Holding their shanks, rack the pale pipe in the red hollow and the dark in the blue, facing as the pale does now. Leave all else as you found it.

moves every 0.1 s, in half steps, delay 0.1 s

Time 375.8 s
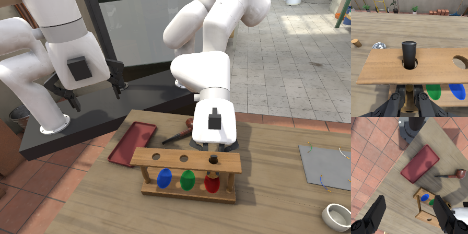C540 R442562342500600500592500539089e352487399 L509594309487555417401500516014e544516429

L495504486464500506500
L495510489471500506500
L496510492482500504500
L498510496490500503500
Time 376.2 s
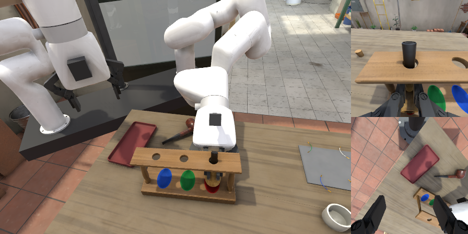C540 R442562342500600500592500539089e352487399 L509594307486536408401500515014e557538426

hold
hold
hold
L499502502500500500510
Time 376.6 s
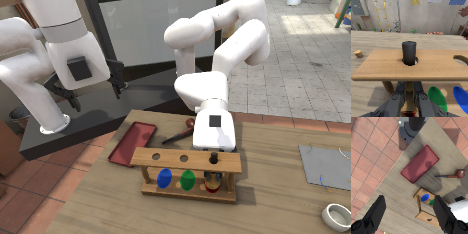C540 R442562342500600500592500539089e352487399 L509595306485533407401500515014e559543426

L499500502500500500508
hold
hold
L500500500
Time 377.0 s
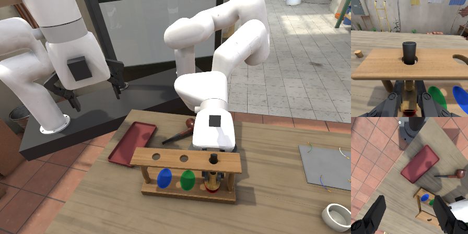C540 R442562342500600500592500539089e352487399 L509595306485533407401500515022e559543426

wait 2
L505490521
L505478544502500497500
L504470562503500485500e503446537
L493474567506500475497
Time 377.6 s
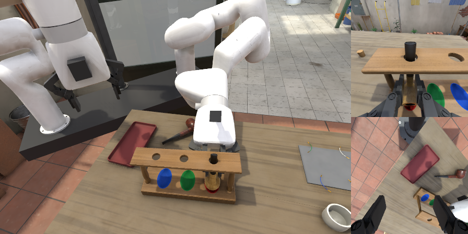C540 R442562342500600500592500539089e352487399 L510593310486533407401500515022e560540429

L493480564508500466500
L489484556510500463500
L485488551513502462500
L479490549513502462500e434416502
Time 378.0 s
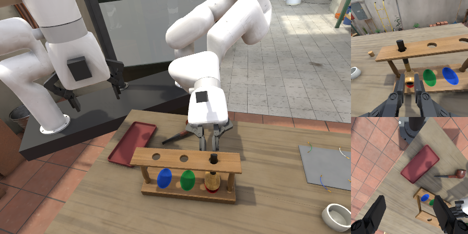C540 R442562342500600500592500539089e352487399 L508589322493540409403519516019e555525433

L478492551514502461500e429422502
L479494549516502462500e425428504
L477492548514504463500
L476494549516504462500
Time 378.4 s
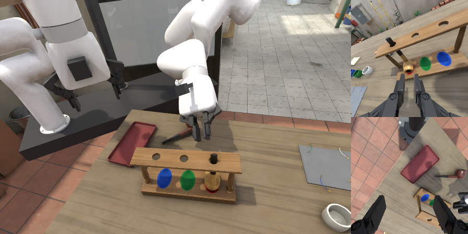C540 R442562342500600500592500539089e352487399 L505587332502548412411541520019e542510434

L475496548517504463500
L475496548519504464500
L476498549518506466500e412452529
L473498550520508465500e415460532
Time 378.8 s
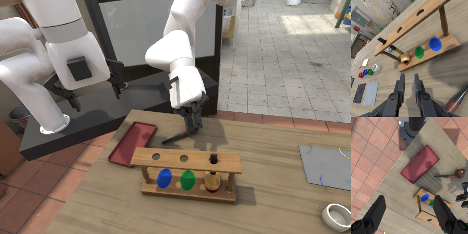C540 R442562342500600500592500539089e352487399 L500586342512556418424559528019e525498438

L475502548520506465500
L471502546522508467500
L471506546522508467500
L473508544522508469500
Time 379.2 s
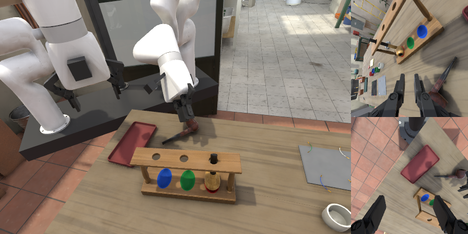C540 R442562342500600500592500539089e352487399 L495586352522562424442570540019e509491444

L473512544524508471500
L475518544524508471500
L480528535526510472500
L487540525526510472500
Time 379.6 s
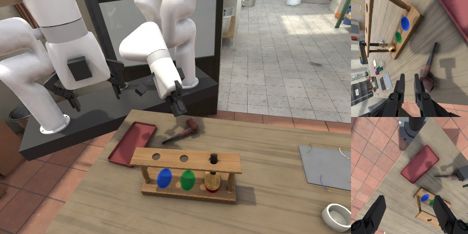C540 R442562342500600500592500539089e352487399 L490588360531567432459574554019e501490444

L496540509523508475500
L502534497517506480500
L505520494510504490500
hold
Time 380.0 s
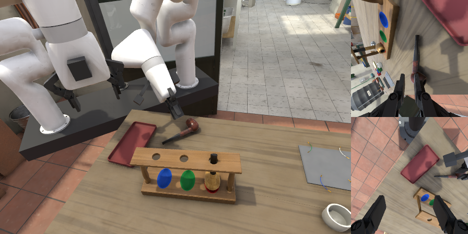C540 R442562342500600500592500539089e352487399 L489595363538571440475570567019e503497429

L498500499
hold
hold
L503518492
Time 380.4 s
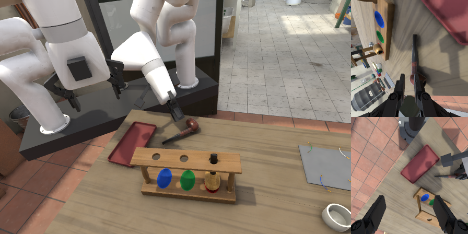C540 R442562342500600500592500539089e352487399 L489597363539571441477569568019e504497428

L508534486
L514546481
L511542481e512534457
L512534484
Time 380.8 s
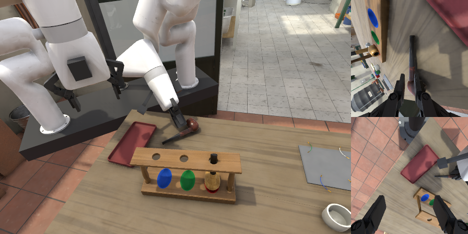C540 R442562342500600500592500539089e352487399 L491603360539571442477569569019e504501423

L511524485
L505514489
L503508492
hold
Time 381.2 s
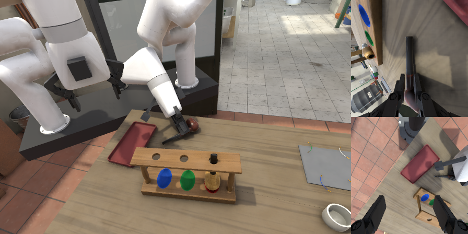C540 R442562342500600500592500539089e352487399 L492607357539571442477569568019e506505417

hold
hold
L500500500500498500481
hold
L500500500
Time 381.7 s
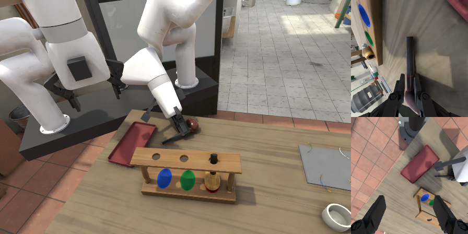C540 R442562342500600500592500539089e352487399 L492607357539571441476569568016e506506417

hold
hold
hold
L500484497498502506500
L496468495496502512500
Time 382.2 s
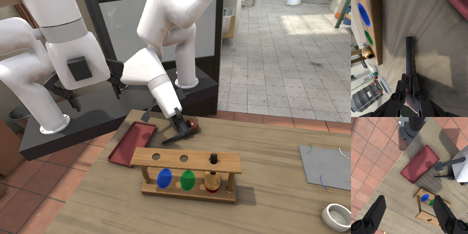C540 R442562342500600500592500539089e352487399 L492607357539571442476569568013e506506417

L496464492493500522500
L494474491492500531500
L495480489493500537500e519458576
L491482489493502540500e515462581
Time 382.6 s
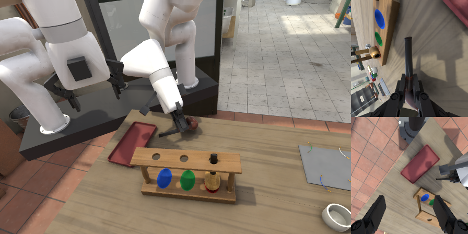C540 R442562342500600500592500539089e352487399 L492602355530573438467568565015e508498427

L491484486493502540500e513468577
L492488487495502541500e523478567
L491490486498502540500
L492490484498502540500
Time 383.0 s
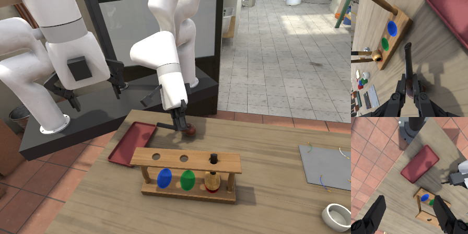C540 R442562342500600500592500539089e352487399 L490599353510575435450560562013e511492441

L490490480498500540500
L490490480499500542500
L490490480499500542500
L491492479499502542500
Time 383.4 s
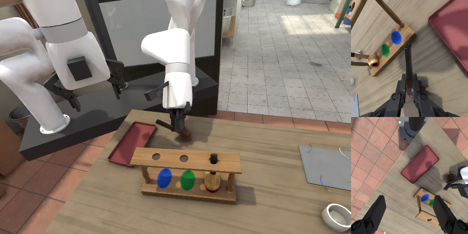C540 R442562342500600500592500539089e352487399 L488597350490575435436545562013e527495445

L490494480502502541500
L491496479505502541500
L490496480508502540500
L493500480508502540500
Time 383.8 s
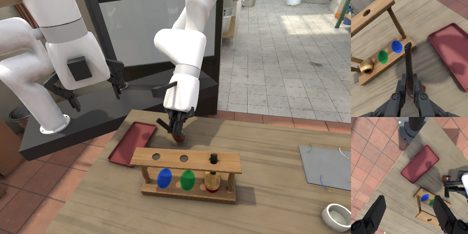C540 R442562342500600500592500539089e352487399 L486596346469570436427526563013e542503448

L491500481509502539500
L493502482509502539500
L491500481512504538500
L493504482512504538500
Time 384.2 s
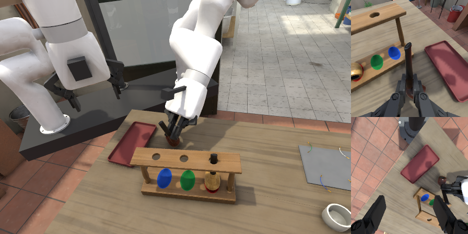C540 R442562342500600500592500539089e352487399 L484596342451563440424502565013e549509449

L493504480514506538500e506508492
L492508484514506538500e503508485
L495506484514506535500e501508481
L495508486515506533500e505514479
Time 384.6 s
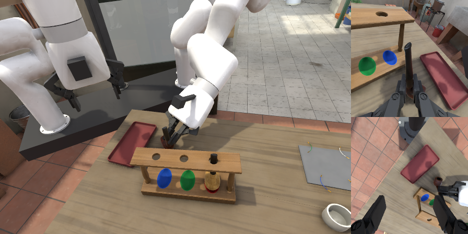C540 R442562342500600500592500539089e352487399 L483596338434553447429477566013e552512448

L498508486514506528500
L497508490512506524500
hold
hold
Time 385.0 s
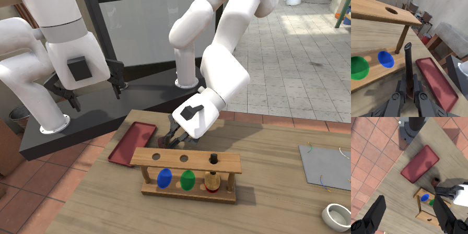C540 R442562342500600500592500539089e352487399 L482598336422543455438457566013e553515444

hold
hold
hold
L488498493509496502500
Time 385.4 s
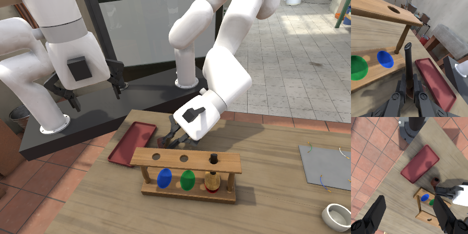C540 R442562342500600500592500539089e352487399 L482598335421542455439455566013e553516443

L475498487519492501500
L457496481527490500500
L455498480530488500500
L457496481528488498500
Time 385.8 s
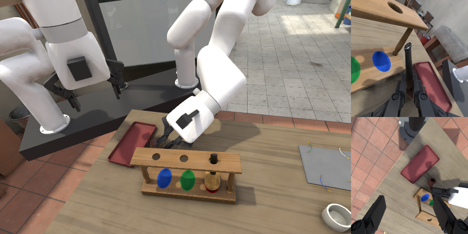C540 R442562342500600500592500539089e352487399 L476598333423547457436447556013e549513440

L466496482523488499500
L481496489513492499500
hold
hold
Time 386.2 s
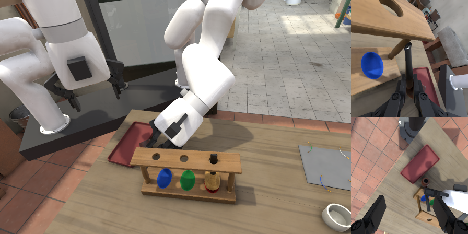C540 R442562342500600500592500539089e352487399 L471597330426553459433440544013e540508434

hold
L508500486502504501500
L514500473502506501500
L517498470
